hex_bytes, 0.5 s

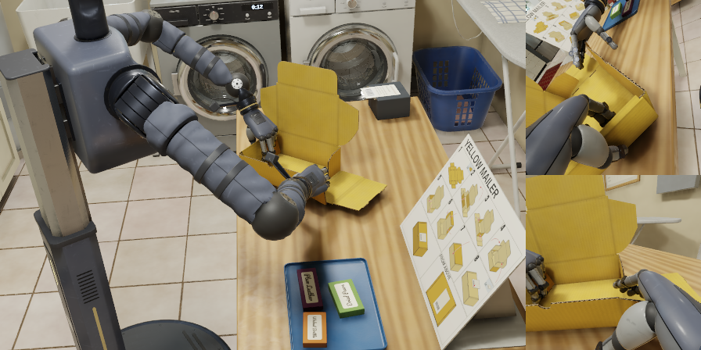R 35 1022 1519, -26 69 67, 81 -22 54, 96, tips 15 -11 124, 21 103 125, 4 104 126, -12 105 122, -28 103 103. L -75 1052 1715, 2 100 -1, -62 2 79, 24, tips 17 -29 126, 24 -70 125, 6 -66 125, -11 -44 58, -22 -41 53. Base. Camera 1084, -4 55 84, 100 7 0

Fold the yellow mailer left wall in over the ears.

8008008008008008000008008008008008008008008008008008008007F38077FD7FD812816800800800E6F80080080080080080080080080080A80F808800800800800800800
